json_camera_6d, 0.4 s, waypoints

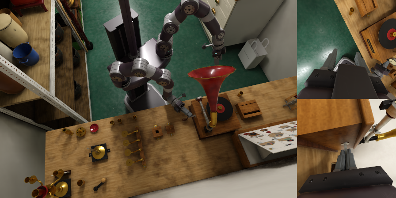R 300 116 1254, 70 63 -34, -6 -42 -91, 7. L 488 -263 1210, 31 60 73, -46 77 -44, 58. Base. Camera 1289, -5 -40 -92
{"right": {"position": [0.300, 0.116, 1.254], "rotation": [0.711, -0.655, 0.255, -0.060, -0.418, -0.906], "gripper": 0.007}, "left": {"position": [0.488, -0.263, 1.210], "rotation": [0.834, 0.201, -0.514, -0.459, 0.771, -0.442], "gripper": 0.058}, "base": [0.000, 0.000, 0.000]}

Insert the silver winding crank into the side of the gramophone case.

{"right": {"position": [0.313, 0.113, 1.254], "rotation": [0.709, -0.657, 0.257, -0.064, -0.423, -0.904], "gripper": 0.001}, "left": {"position": [0.488, -0.263, 1.210], "rotation": [0.834, 0.201, -0.515, -0.459, 0.771, -0.442], "gripper": 0.058}, "base": [0.000, 0.000, 0.001]}
